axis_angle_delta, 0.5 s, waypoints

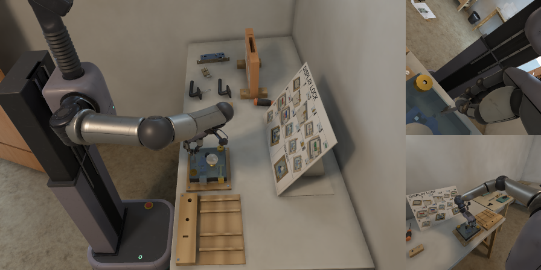R 396 -59 903, -11 0 -99, -99 -7 11, 0, tips 13 33 104, 20 44 105, 6 44 105, -8 36 47. Base. Camera 525 -853 1778, -8 71 -70, 100 2 -9

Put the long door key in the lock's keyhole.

position: 0.1 -0.1 -0.4; rotation: 0.07 -0.17 -0.98 2.6; thumb: 0.1 0.8 -0.3; index: -0.1 -0.4 -0.2; middle: -0.1 -0.4 -0.2; ring: 0.0 0.0 0.0
